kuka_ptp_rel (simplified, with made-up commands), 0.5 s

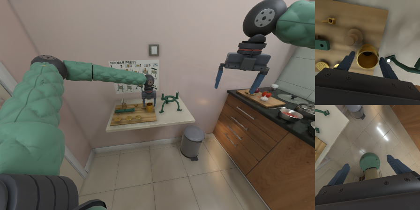R joints 112 39 -84 115 114 -100 79, 616 -80 363, 0 0 -100, 0 -100 0, 110. L joints 113 56 -124 102 99 -73 69, 777 392 57, 0 0 -100, 47 -88 0, 72. Torso joints 565. Camera 144 38 534, 76 34 -55, 41 -91 0

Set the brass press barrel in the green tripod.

L: PTP_REL {A1 -0.07, A2 -0.02, A3 0.09, A4 -0.14, A5 0.15, A6 -0.06, A7 -0.13}
L: GRIP(45.4)
